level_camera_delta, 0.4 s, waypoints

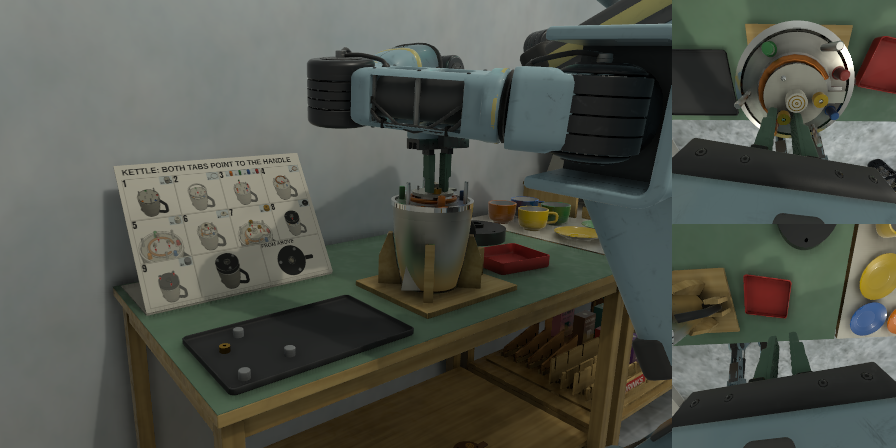R 468 98 1238, 1 100 -1, 71 0 71, 16. L 196 169 1018, 1 100 -1, 93 0 38, 21. Base. Camera 395, 0 23 97, 100 0 0

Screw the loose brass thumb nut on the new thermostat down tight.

R500500500 L500500500500481500491
